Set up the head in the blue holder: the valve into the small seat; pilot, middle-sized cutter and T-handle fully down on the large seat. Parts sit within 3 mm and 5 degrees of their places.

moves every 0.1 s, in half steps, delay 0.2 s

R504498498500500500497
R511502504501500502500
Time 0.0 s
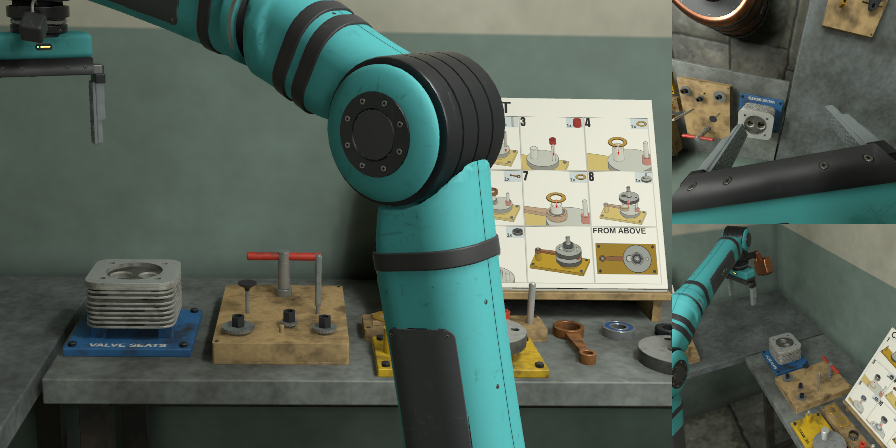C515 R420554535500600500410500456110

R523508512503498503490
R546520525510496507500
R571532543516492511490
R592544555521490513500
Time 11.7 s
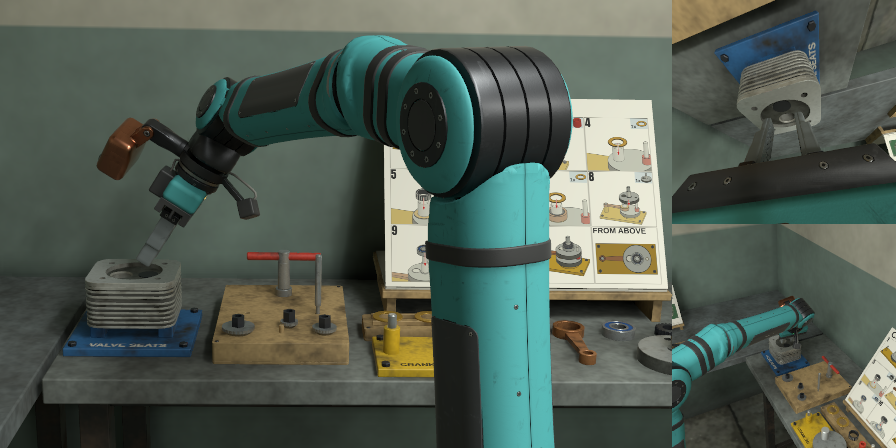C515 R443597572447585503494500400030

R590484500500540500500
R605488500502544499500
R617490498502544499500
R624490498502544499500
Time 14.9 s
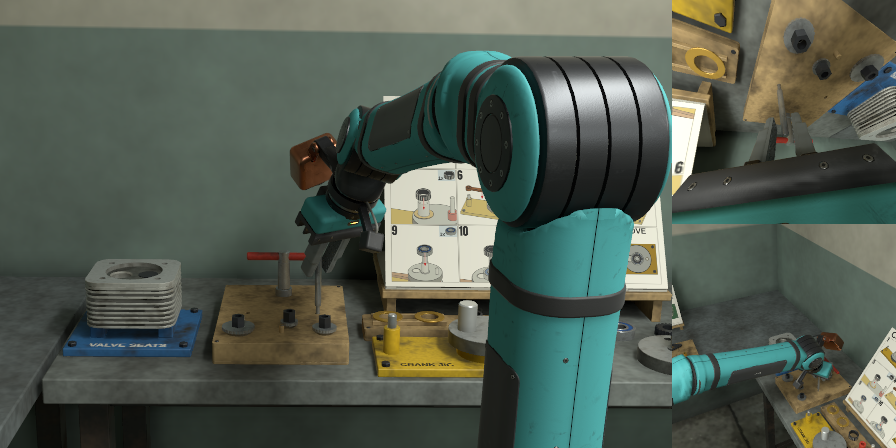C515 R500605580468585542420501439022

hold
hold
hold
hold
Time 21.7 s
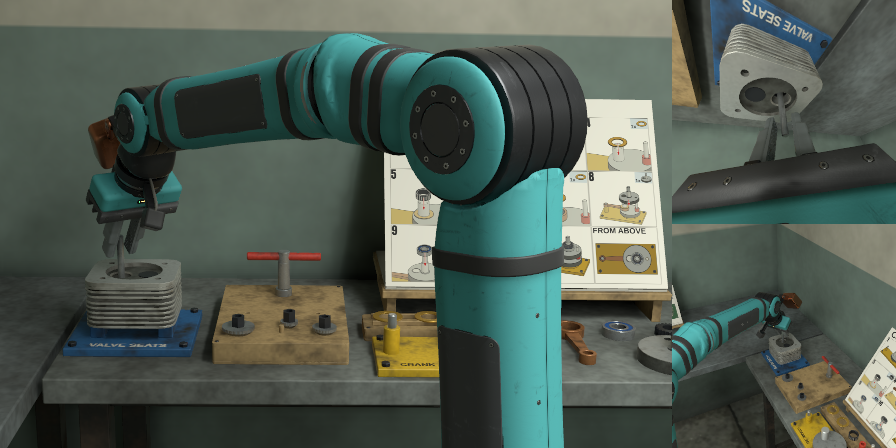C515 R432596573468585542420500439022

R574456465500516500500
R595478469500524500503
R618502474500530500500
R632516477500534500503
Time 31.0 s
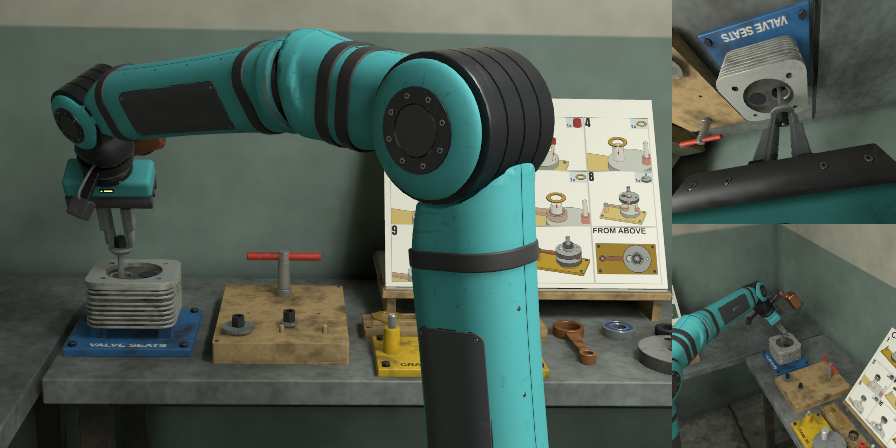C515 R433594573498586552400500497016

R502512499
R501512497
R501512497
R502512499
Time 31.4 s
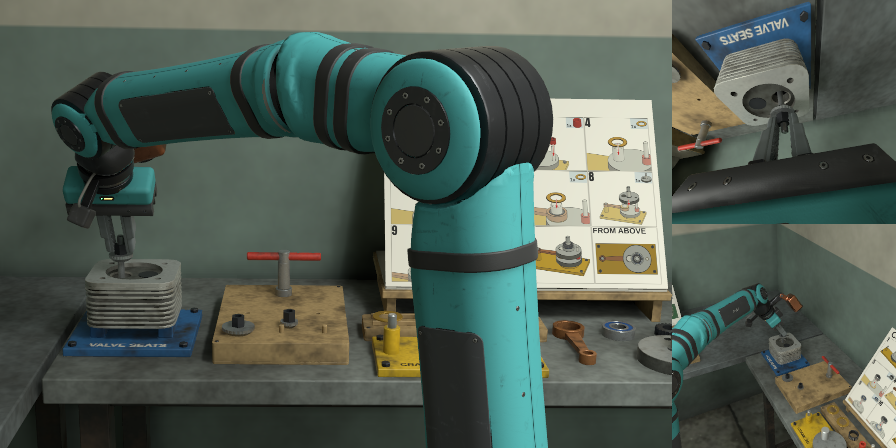C515 R433597573499586552400500497016

R502512499
R504512498
R504512498
R504512498
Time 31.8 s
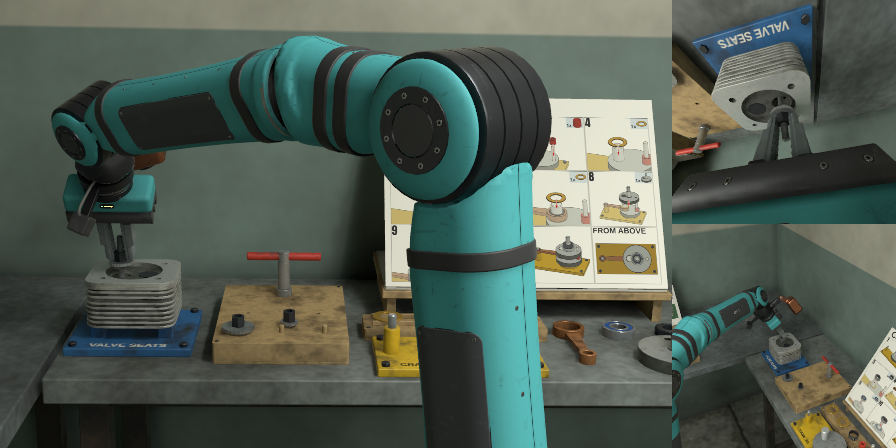C515 R433599573498586552400500497016

R502512499
R502512499
R502508499
hold
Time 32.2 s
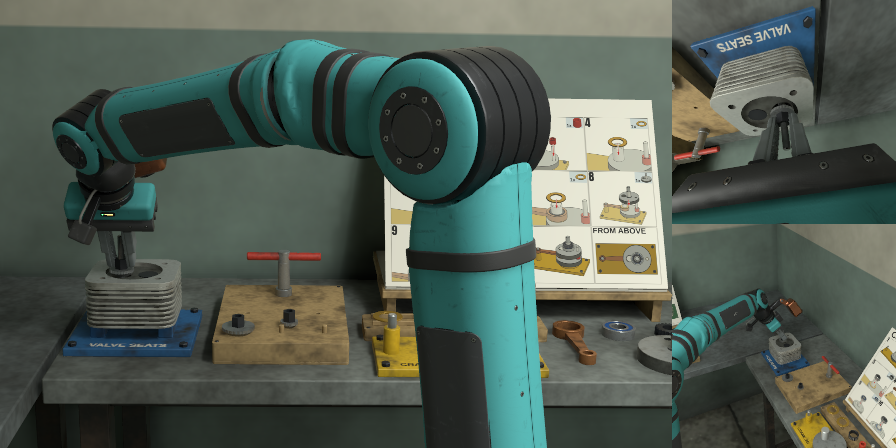C515 R433602573498586552400500497016

R502496499
hold
hold
hold
hold
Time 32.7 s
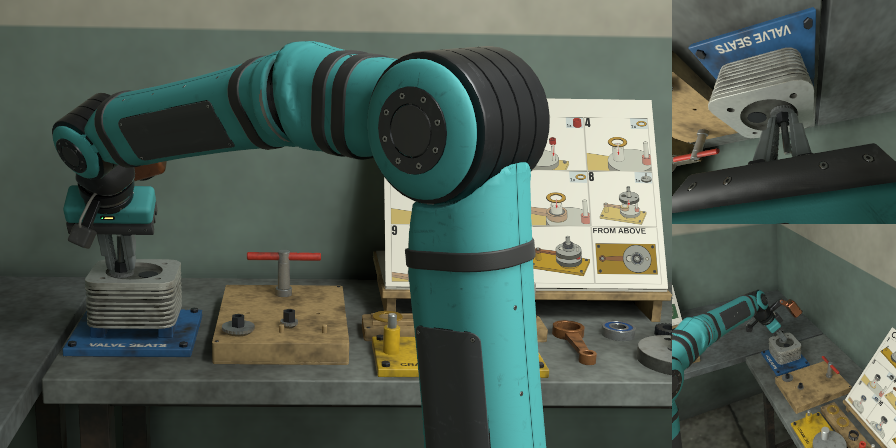C515 R433602573498586552400500497016

hold
R504498498500500500510
hold
R503496497
R501486493
R502472484
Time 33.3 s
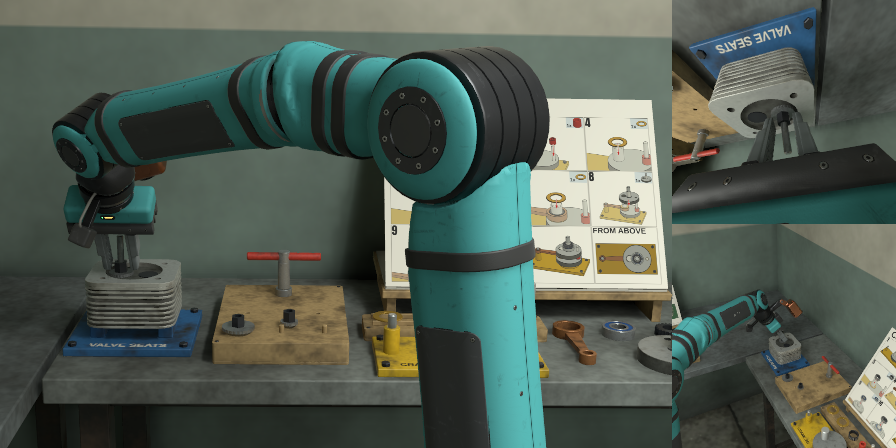C515 R433602573499586552400500497026

R503452472
R505436463
R524424461
R550418465503500501504
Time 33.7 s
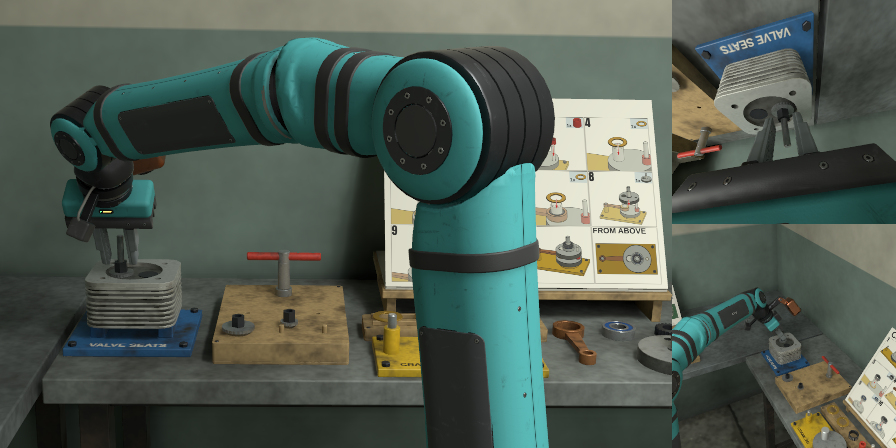C515 R433598570499586552400500497026

R584432482
R611452503503500501507
R628480527
R633498538502500499503
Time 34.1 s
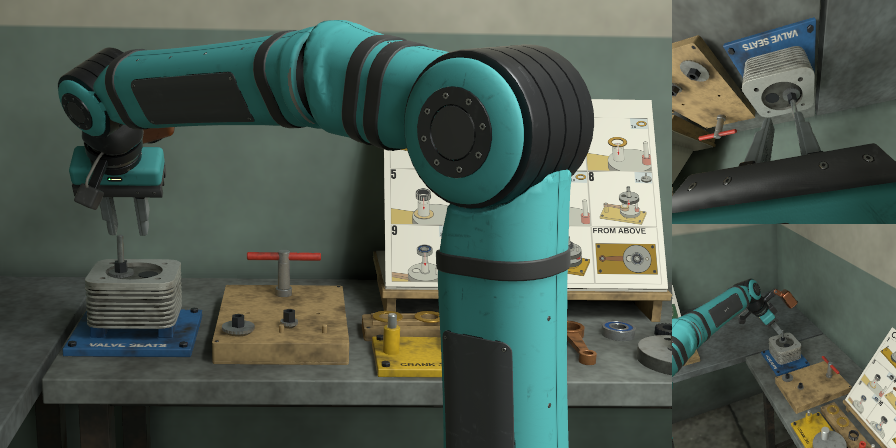C515 R442585565498585553400500497034

R631508545
R628516548502500499504
R624524552502500499500
R619534557
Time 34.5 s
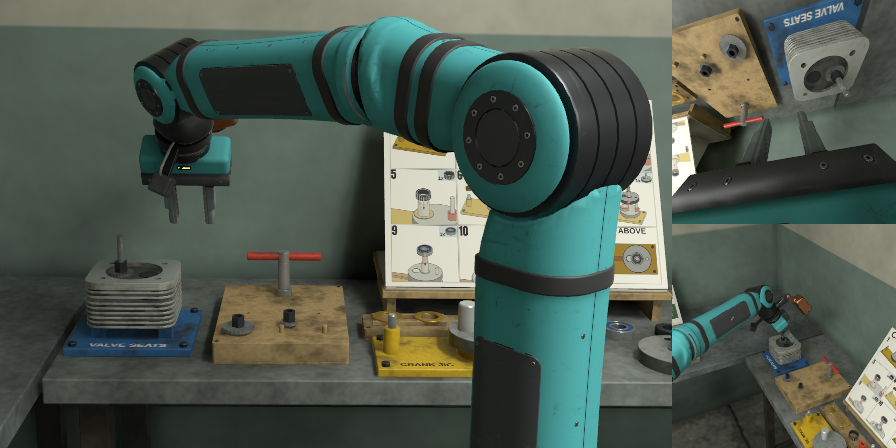C515 R463585572498585553400500497041

R606548560504500498500
R587562564
R557562556
R529554542
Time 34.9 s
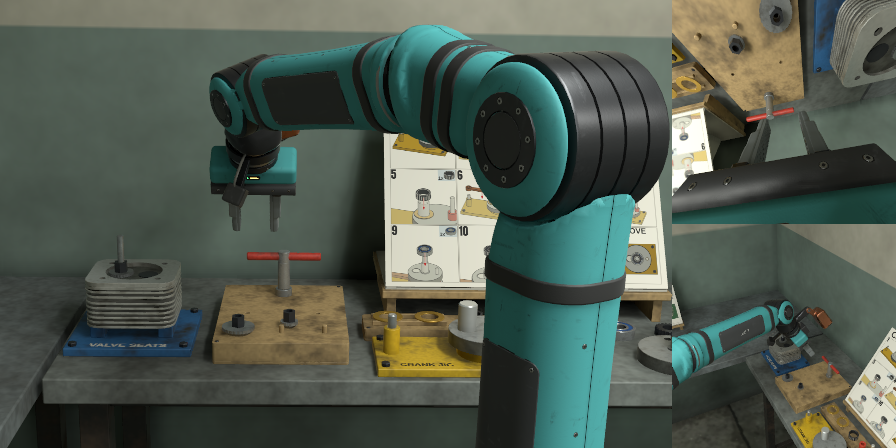C515 R483591581498584554400500496040

R509532525
hold
R501502502
hold
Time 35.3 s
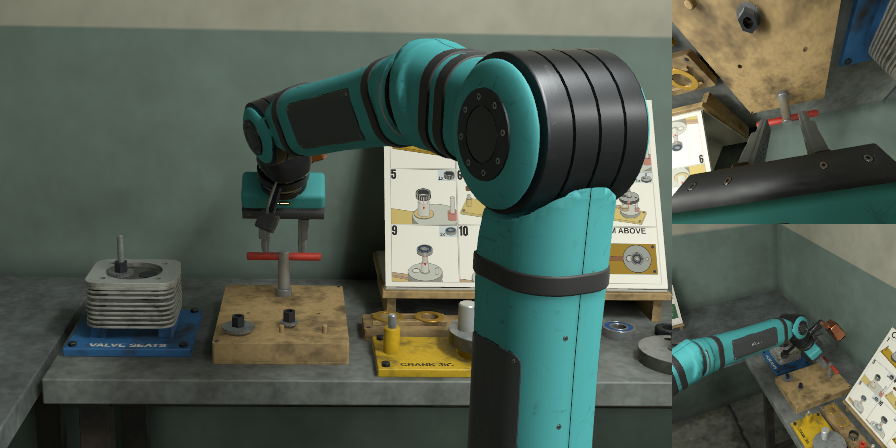C515 R488600588498584554400500496040

hold
hold
hold
R499498498
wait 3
R500508504500500500497
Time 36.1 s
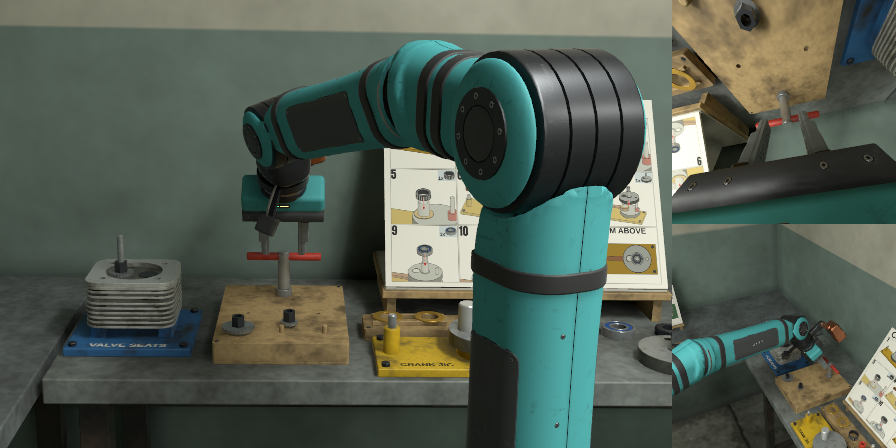C515 R488600589498584555400500496040

R499520512500500500494
R499538522
R499550531500500500497
R500554535
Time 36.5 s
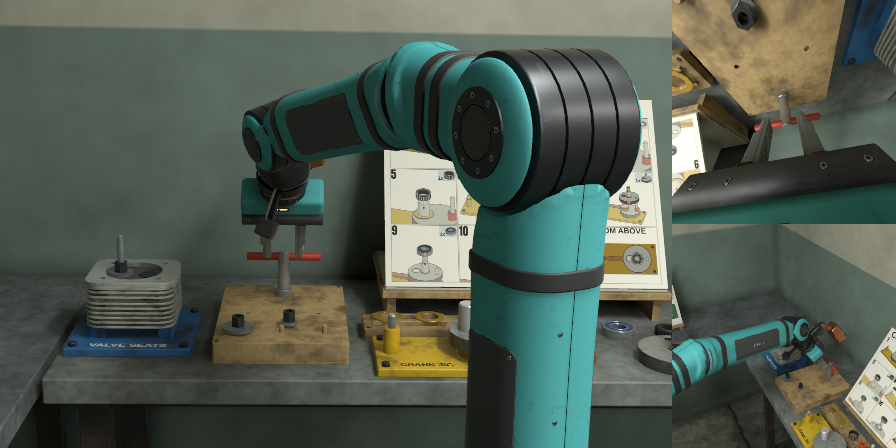C515 R488604590498584554400500496034

R499550533
R499542527
R499530518
R499520512
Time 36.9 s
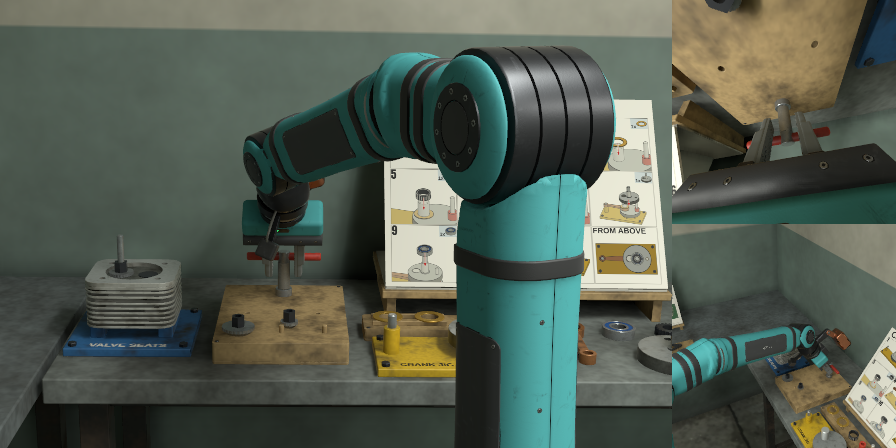C515 R488612596498584554400500496031

R501510506
hold
hold
R501498497500500500469
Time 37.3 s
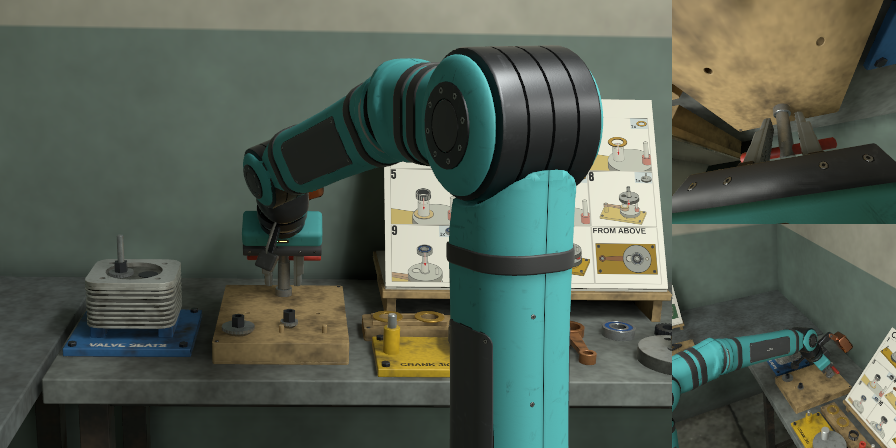C515 R487616598498584554400500496031

hold
hold
hold
hold
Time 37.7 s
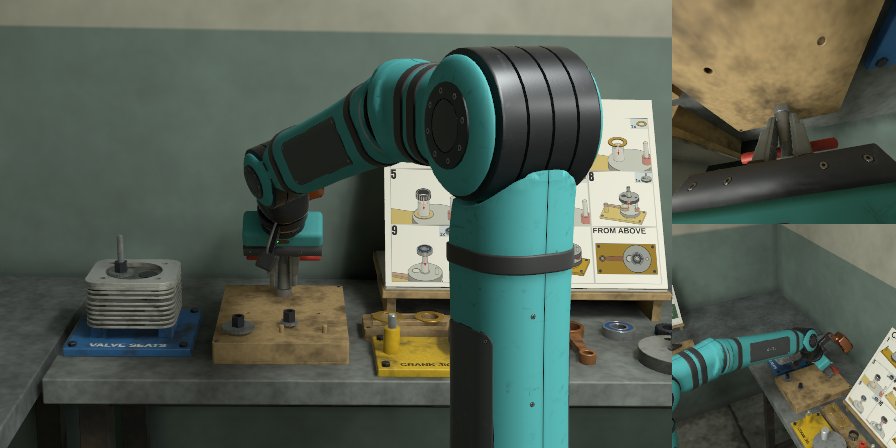C515 R487616598498584554400500496018

hold
R499484498
R499464498
R494434496
R484410489
R460400478
R435402467
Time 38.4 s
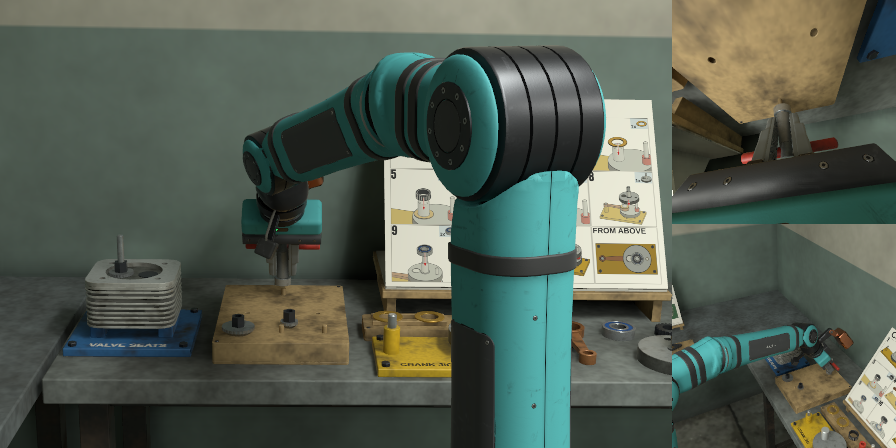C515 R487607598498584554400500497018

R411416456
R399430451
R391442446
R388448445
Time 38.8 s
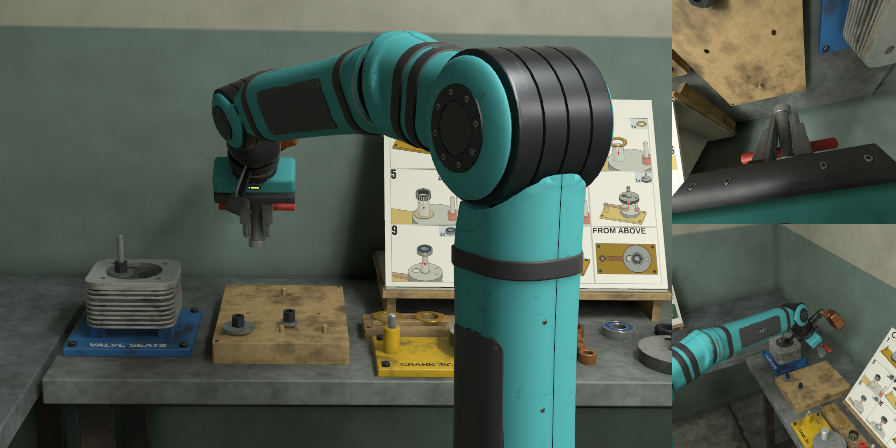C515 R474593591499584554400501497018

R385454444
R385456444
R385460444
R386464445
